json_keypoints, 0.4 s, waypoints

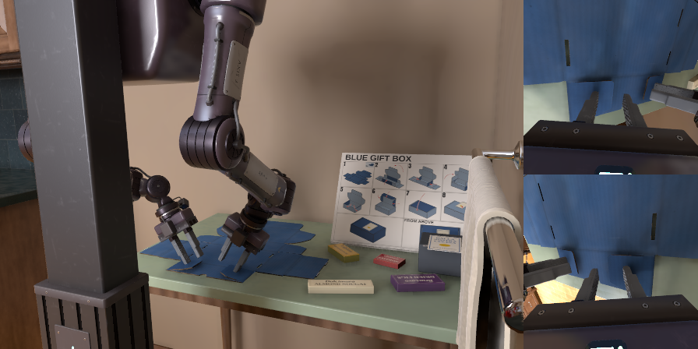R 284 -63 812, 1 50 -87, -1 -87 -50, 40. L 286 55 813, 0 -50 -87, -1 -87 50, 39. Base. Camera -649 -576 1226, 90 40 -17, 40 -92 -3
{"right": {"points": [282.7, -123.3, 916.3, 284.1, -37.4, 827.4, 283.4, -88.9, 797.6]}, "left": {"points": [286.5, 114.8, 916.5, 285.6, 29.2, 827.3, 286.5, 80.4, 797.8]}, "base": [0.0, 0.0, 0.000]}

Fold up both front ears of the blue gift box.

{"right": {"points": [283.6, -111.9, 967.2, 284.4, -34.3, 869.2, 283.4, -98.8, 842.9]}, "left": {"points": [286.3, 103.2, 967.9, 285.2, 25.7, 869.8, 286.2, 90.8, 843.5]}, "base": [0.1, 0.0, 0.000]}
